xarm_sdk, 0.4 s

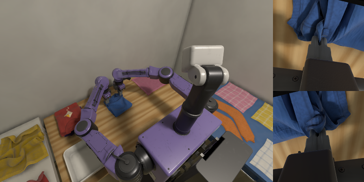R 616 -32 54, 0 0 -100, 100 8 0, 4. L 606 98 55, 0 0 -100, -100 -7 0, 4. Base. Camera -39 302 865, 54 -42 -73, -60 -80 1
right.set_servo_cartesian([616.0, -31.6, 54.4, -179.9, 0.0, 94.6])
right.set_gripper_position(40)
left.set_servo_cartesian([605.6, 97.8, 54.7, 179.9, -0.1, -85.7])
left.set_gripper_position(33)
base.move(0.0, 0.0, 0.0)

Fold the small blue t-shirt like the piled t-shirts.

right.set_servo_cartesian([618.4, -31.4, 52.8, -180.6, -0.2, 94.6])
right.set_gripper_position(185)
left.set_servo_cartesian([607.9, 97.8, 53.7, 180.6, 0.2, -85.7])
left.set_gripper_position(178)
